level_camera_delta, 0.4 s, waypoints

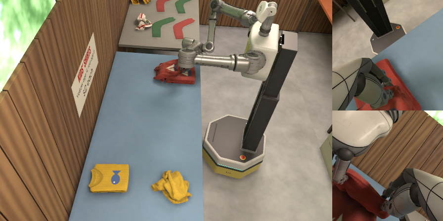R 182 1469 1879, -57 82 2, -82 -57 2, 2, tips 17 43 134, 27 61 137, 3 62 138, -11 51 131. L 177 1469 1738, -57 82 1, -82 -57 2, 0, tips 18 -48 132, 25 -63 136, 6 -63 136, -11 -57 132. Base. Camera 1590, 3 74 67, 100 -4 0

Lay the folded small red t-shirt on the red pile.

R548535499500500507498t507545472i491469484m502480489r500500500 L549536498500501507500t505463478i495529486m499515492r500501499 B500500500
